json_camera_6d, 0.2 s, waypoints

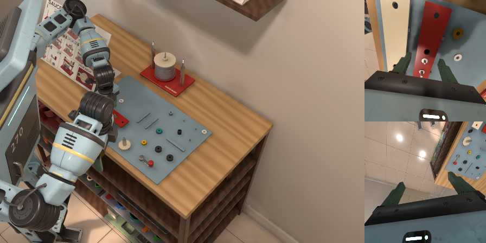R -238 92 1273, -5 63 77, 15 -76 63, 110. L -330 -57 1848, -5 64 77, 65 -56 51, 68. Base. Camera 1450, 5 -63 -77
{"right": {"position": [-0.238, 0.092, 1.273], "rotation": [-0.988, -0.146, 0.060, 0.151, -0.762, 0.630], "gripper": 0.110}, "left": {"position": [-0.330, -0.057, 1.848], "rotation": [-0.755, -0.531, 0.385, 0.654, -0.561, 0.508], "gripper": 0.068}, "base": [0.000, 0.000, 0.000]}

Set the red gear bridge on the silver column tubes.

{"right": {"position": [-0.237, 0.092, 1.273], "rotation": [-0.987, -0.146, 0.059, 0.151, -0.762, 0.629], "gripper": 0.110}, "left": {"position": [-0.330, -0.049, 1.857], "rotation": [-0.755, -0.531, 0.385, 0.653, -0.561, 0.508], "gripper": 0.068}, "base": [0.000, 0.000, 0.000]}
